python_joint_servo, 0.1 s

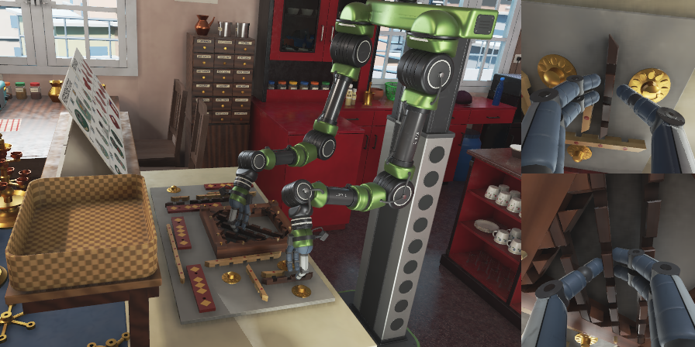R joints -23 12 84 16 -59 156, 553 13 44, 0 1 -100, -72 -69 -1, 9, tips 0 -13 145, 12 13 146, -12 13 146. L joints 5 -1 101 -35 -96 -100, 453 303 46, 0 -9 -100, 0 100 -9, 19, tips 0 19 146, 12 -17 146, -12 -18 147. Torso joints 647. Base. Camera 961 1331 808, -31 -87 -37, -95 31 8
right.servo_j([-0.408, 0.205, 1.472, 0.274, -1.021, 2.728])
right.gripper.move(0.009)
right.move_thumb(0.000, -0.013, 0.145)
right.move_index(0.012, 0.013, 0.146)
right.move_middle(-0.012, 0.013, 0.146)
left.servo_j([0.082, -0.021, 1.768, -0.613, -1.671, -1.740])
left.gripper.move(0.019)
left.move_thumb(0.000, 0.019, 0.146)
left.move_index(0.012, -0.017, 0.146)
left.move_middle(-0.012, -0.018, 0.147)
torso.move(0.647)
base.move(0.000, 0.000, 0.000)

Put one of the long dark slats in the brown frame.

right.servo_j([-0.407, 0.204, 1.498, 0.270, -1.045, 2.735])
right.gripper.move(0.014)
right.move_thumb(0.000, -0.016, 0.145)
right.move_index(0.012, 0.016, 0.146)
right.move_middle(-0.012, 0.016, 0.146)
left.servo_j([0.083, -0.024, 1.732, -0.611, -1.637, -1.718])
left.move_index(0.012, -0.018, 0.146)
